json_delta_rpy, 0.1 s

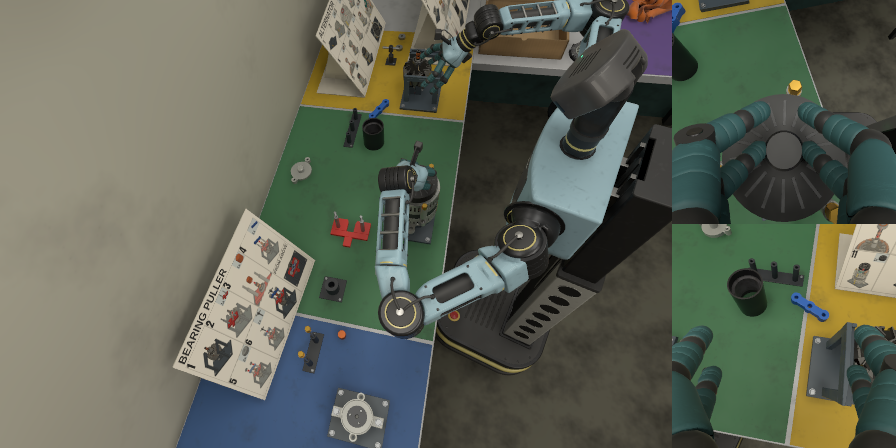R 492 -300 235, 60 28 -75, 42 -91 1, 108, tips 19 -62 131, 19 62 131, -19 62 131, -19 -62 131. L 374 37 209, -1 -67 -74, -100 0 1, 20, tips 18 18 131, 19 -18 131, -19 -21 132, -19 22 132. Base. Camera 146 680 1198, 32 -36 -88, -87 -48 -12

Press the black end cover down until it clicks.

{"left": {"grip": 0.42, "thumb": {"thumb_x": 0.0, "thumb_y": 1.0, "thumb_z": 0.0}, "index": {"index_x": 0.0, "index_y": -1.0, "index_z": 0.0}, "middle": {"middle_x": 0.0, "middle_y": -3.0, "middle_z": 1.5}, "ring": {"ring_x": 0.0, "ring_y": 2.6, "ring_z": 1.5}}}
